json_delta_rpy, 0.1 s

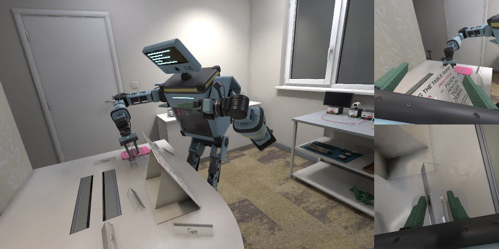R 449 -193 104, 7 45 -89, 89 -43 -15, 42. L 459 275 423, 13 -99 -7, -92 -9 -39, 110. Base. Camera 1046 737 580, -74 -60 -29, -61 79 -8

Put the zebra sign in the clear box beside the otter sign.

{"right": {"position": {"x": -15.6, "y": -11.7, "z": -1.3}, "rotation": {"roll": 0.1, "pitch": 0.2, "yaw": -0.6}, "grip": 0.36}}
